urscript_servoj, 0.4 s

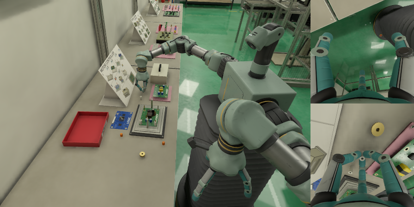R joints 98 63 -117 78 -107 86 -2, 497 -504 35, 0 0 -100, -98 19 0, 7, tips 0 -11 146, 10 5 146, -11 6 146. L joints 149 77 -113 121 -119 147 -101, 299 395 311, 0 0 -100, 0 -100 0, 142, tips 0 82 147, 71 -41 147, -71 -41 147. Torso joints 357. Base. Camera 504 694 823, -7 -79 -61, -100 7 1
servoj([1.7161, 1.1058, -2.0348, 1.3560, -1.8633, 1.4968, -0.0311]) # right
rq_move(242) # right
set_thumb([0.000, -0.011, 0.146]) # right
set_index([0.010, 0.005, 0.146]) # right
set_middle([-0.011, 0.006, 0.146]) # right
servoj([2.5924, 1.3397, -1.9661, 2.1201, -2.0841, 2.5649, -1.7667]) # left
rq_move(0) # left
set_thumb([0.000, 0.082, 0.147]) # left
set_index([0.071, -0.041, 0.147]) # left
set_middle([-0.071, -0.041, 0.147]) # left
set_torso([0.357])
set_base([0.000, 0.000, 0.0000])

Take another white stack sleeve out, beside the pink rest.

servoj([1.6833, 1.1028, -2.0268, 1.3556, -1.8621, 1.4594, -0.0094]) # right
rq_move(255) # right
set_thumb([0.000, 0.001, 0.139]) # right
set_index([-0.008, -0.002, 0.136]) # right
set_middle([0.005, -0.004, 0.136]) # right
set_base([0.000, 0.000, -0.0002])
